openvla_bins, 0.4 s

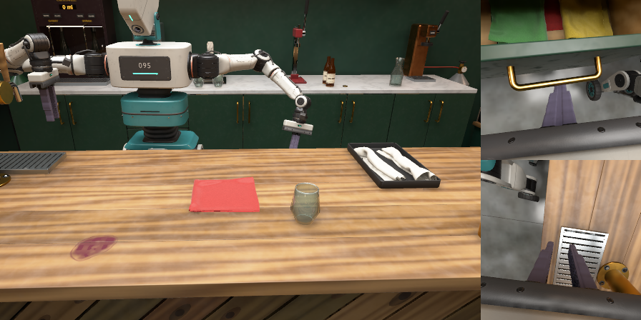R -691 -160 1299, -1 91 40, 4 40 -91, 30. L 234 -10 1630, -20 97 12, -98 -18 -13, 0. Base. Camera 1463, 1 -91 -40

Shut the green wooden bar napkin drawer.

128 128 128 128 128 128 60 129 138 105 118 128 120 1 128 128 128
